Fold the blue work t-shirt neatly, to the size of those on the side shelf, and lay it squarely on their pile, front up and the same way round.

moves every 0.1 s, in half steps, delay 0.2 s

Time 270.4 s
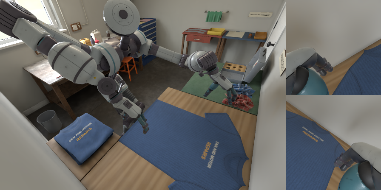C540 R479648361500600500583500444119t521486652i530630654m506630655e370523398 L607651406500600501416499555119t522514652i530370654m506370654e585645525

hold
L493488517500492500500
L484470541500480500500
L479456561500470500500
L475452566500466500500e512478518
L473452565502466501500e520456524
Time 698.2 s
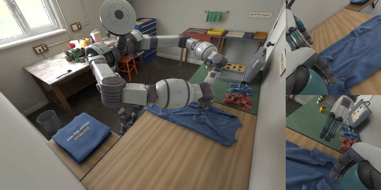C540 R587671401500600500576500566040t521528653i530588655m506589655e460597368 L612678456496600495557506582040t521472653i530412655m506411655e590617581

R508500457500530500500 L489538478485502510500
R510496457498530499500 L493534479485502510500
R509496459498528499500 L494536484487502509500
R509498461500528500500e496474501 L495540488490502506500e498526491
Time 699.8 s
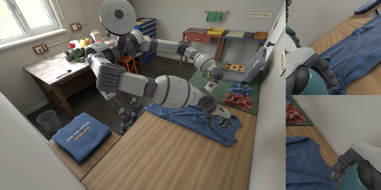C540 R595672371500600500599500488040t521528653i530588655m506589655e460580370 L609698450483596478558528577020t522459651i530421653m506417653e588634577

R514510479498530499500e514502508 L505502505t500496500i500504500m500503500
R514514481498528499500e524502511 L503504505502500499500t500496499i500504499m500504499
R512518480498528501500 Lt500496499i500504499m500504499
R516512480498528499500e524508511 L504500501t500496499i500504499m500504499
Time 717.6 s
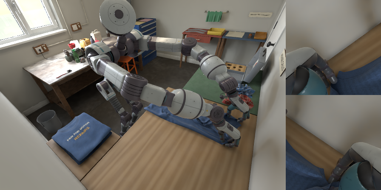C540 R612699360501600500583499444002t522548651i529570653m506572654e482602381 L647696403499600501423498564044t521474653i530410655m505410654e586611523

L494512500496524499500t501488498i500506499m501504499
L499516498500514500500t500493498i500504499m500503499e499508502
Rt501507498 L499514498500506500500m500502500
Lt500494499i500504499m500503500
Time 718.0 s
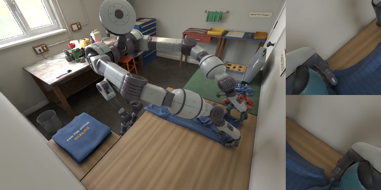C540 R612699360501600499583499444002t522548651i529570653m506572654e482602381 L646697404502600499435502576030t522465652i530416654m506413654e587613528

L499508502t501493499i500504499
L499508502t501493499i500505499m500503499
Ri500494498 Lt501494499i500504500m500503500
Rm500497499 Lt500495499m500503500
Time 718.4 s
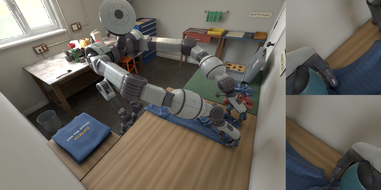C540 R612699360501600500583499444002t522549651i529571653m506572654e482602381 L645698404502600499437502577020t522459651i530420653m506416654e587613528

Lt500495499i500503500m500503500
L500506500498500499500t500495499i500503499m500503499
Li500503499m500503499
Lt501496500m500503500
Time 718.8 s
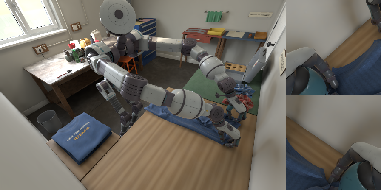C540 R612699360501600500583499444002t522549651i529571653m506571653e482602381 L645698404502600499437502577012t522454650i530424653m506420653e588613528

Ri500493498 L500506500i500502500
Lt500497499m500502500
L500506500499500498500t500496499i500502500m500503500
Rt500508498 Lt500496499i500502500
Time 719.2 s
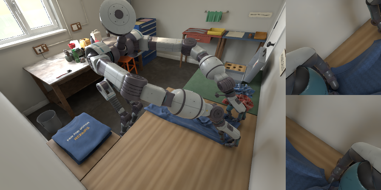C540 R612699360501600499583499444001t522549651i530571653m506570653e482602381 L645698405502600498437503577006t522451650i530427652m506422653e588613529

L502506501
Rm500498500 Lt501496499i500502500m500502499
Ri500493498 Lm500503499
Ri500492498 Li500502499
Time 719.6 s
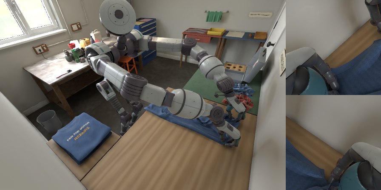C540 R612699360501600500583499444001t522549651i530570654m506569653e482602381 L645699405503600497437504578001t522449650i530430652m506425653e588613530

Rm500498499
Rt500509497m500497499 Li500502500
Ri499492497 Lt500496499
hold
Li499502499
R500504500 L500504500m500503500
R498500499 L499500502t501496499
R498496499 L499496502
R498492501e498486499 L499490504t501496499i500503499
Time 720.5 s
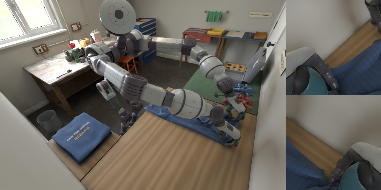C540 R612699360501600500583499444000t522549652i529570654m505568653e482602381 L645698405503600497437504578000t522448650i529431652m506426653e588613530

R497484503 L497484503t501496499
R495476505 L495478505
R495474503 L493474504m500502499
R495476505 L493476504t500497499
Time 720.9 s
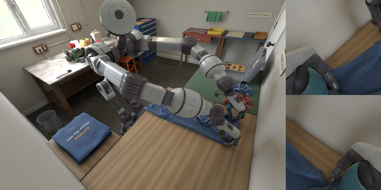C540 R611697360501600499583499444000t522549652i529570654m505568653e481600380 L644696405503600497437504577000t522446650i529432652m506427654e588612531

R495482505 L495482503i500503500e501482504
R496486501 L498488501
R498492499 L500492500
Lt501496499m501502500
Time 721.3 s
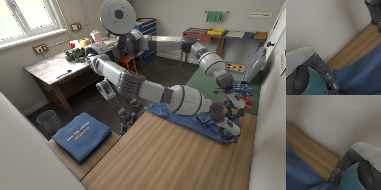C540 R610692361501600499583499444000t522549652i529569654m505568653e479597379 L643692406503600497437504577000t522446650i529432653m505428653e589609533

hold
Lt501495499i500504499
Lm500503499
Lt501495499
L499498502t501494498i500504498
Lm500504499
hold
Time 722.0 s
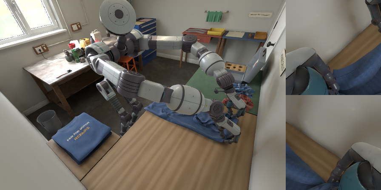C540 R610692361501600499583499444000t522549652i529569654m505568653e479596379 L643691406503600497437504577000t522446651i530432653m506429654e589608533

hold
Li500505499
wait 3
Lt501493498
hold
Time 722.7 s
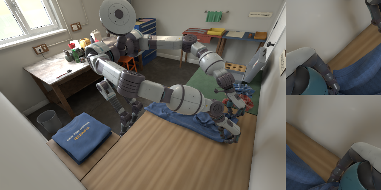C540 R610692361501600500583499444000t522549652i529569654m505568653e479596379 L643691406503600497437504577000t522446651i530432653m506429654e589608534

hold
R495494503 L498494501503498503500i499506498
R488490507501500502500 L495488505507498506500m500504498
R480482511 L487480511
R477478516 L479478517
R471470523e475464487 L471472523500498500500
R466466526e471458486 L466466526e507468535
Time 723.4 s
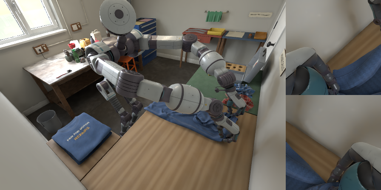C540 R608690362500600500583500444000t522549652i529569654m505568653e477594378 L642689407500600500436500577000t522446651i529433653m506429654e589606534

R461464527 L463464527
R464462525500500500500 L464460525500498500500
R461466527499500498500 L461468527498498499500
R463466527e462462487 L462466525
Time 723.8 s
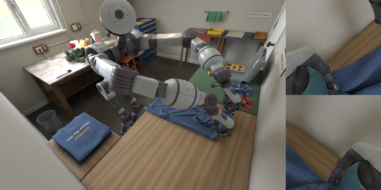C540 R601683367501600500583499444000t522549652i529569654m505568653e471586375 L635682412501600500435501576000t522446651i529433653m506430654e591600542

R463464527499500498500 L463464527496500499500
R465464528497500495500 L463464527497500497500e500476544
R464466525497500495500 L465464528495498496500e499472539
R464464525497500495500 L462464525495498496500e499478541
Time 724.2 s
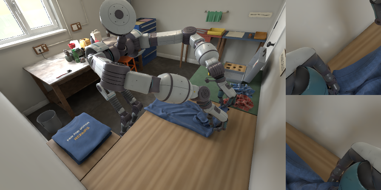C540 R594676373503600498583497444000t522549652i529569654m505568653e463579372 L628675418502600498435503576000t522446651i529433653m506430654e591596551

R462466525 L462466525497498497500e499486541
R463466527499500498500 L464466525499500498500e498484537
R464464525497498497500 L466464526497500497500e497482534
R466462526497498497500 L466462526497498497500e496484536
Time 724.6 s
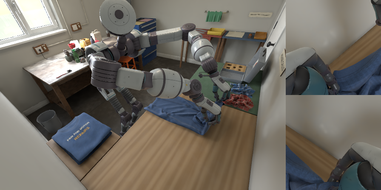C540 R586669378507600496583492444000t522549652i529569654m505568653e455574370 L620668423506600494434509574000t522446651i529433653m506430654e591592560

R464464525497500497500 L463464527497498497500e496488536
R464464525497500495500 L464464525497498497500e495486532
R464464525497500495500 L464464525497498497500e495486534
R464466523499500498500e464500488 L464466523497498497500e494484529
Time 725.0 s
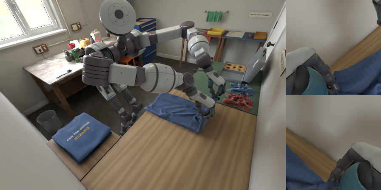C540 R579661384510599493583488445000t522549652i529569654m505568653e448569369 L613660429509599491433512574000t522446651i529433653m506430654e591589568

R469468520499500498500e465514484 L469470520
R475474516499500498500e472510488 L477474516499498498500
R482482512499500498500e481500495 L482482512
R489484511 L485486508498500499500
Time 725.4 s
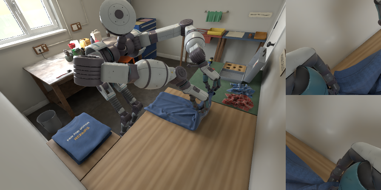C540 R572654389513599491582484445000t522549652i529569654m505568653e440569366 L606653434511599488433516572000t522446651i529433653m506430654e590585574

L492492506
L497496503500500500500
L502500501
hold
